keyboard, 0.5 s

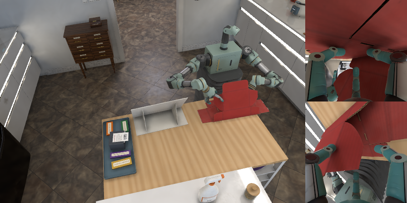R 407 1238 1188, 59 80 11, -59 34 73, 103, tips 0 -63 146, 50 29 146, -50 29 146. L 617 1343 1209, -59 66 -48, 80 37 -47, 61, tips 0 37 141, 33 -19 142, -34 -20 142. Base. Camera 1370, -6 72 69, 100 8 0

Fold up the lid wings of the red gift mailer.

R> d36 r30 s59 i17 e28 l7 x3 thumb 0 4 0 L> z26 thumb 0 1 -1 index 1 0 -1
